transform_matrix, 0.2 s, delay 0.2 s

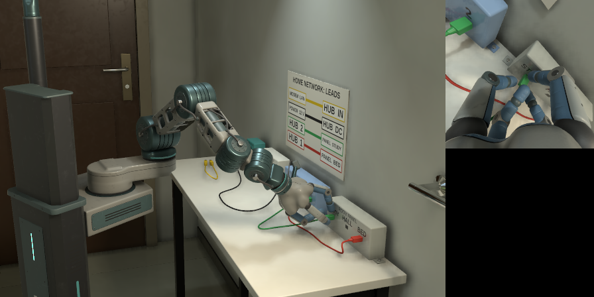R 330 -608 48, 64 -38 -67, -52 -85 -2, 21, tips 0 -20 157, 35 0 157, 0 20 157, 12 0 137. Base. Camera -939 -1351 666, 72 63 -28, 66 -75 0
matrix: 0.562 -0.525 0.640 0.330 -0.361 -0.851 -0.381 -0.608 0.744 -0.017 -0.667 0.048; gripper: 0.021; thumb: 0.000 -0.020 0.157; index: 0.035 0.000 0.157; middle: 0.000 0.020 0.157; ring: 0.012 0.000 0.137
base: 0.000 0.000 0.000

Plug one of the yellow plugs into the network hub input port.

matrix: 0.572 -0.510 0.643 0.327 -0.355 -0.860 -0.366 -0.592 0.739 -0.019 -0.673 0.067; middle: 0.000 0.021 0.157; ring: 0.011 0.000 0.137
base: 0.000 0.000 0.001
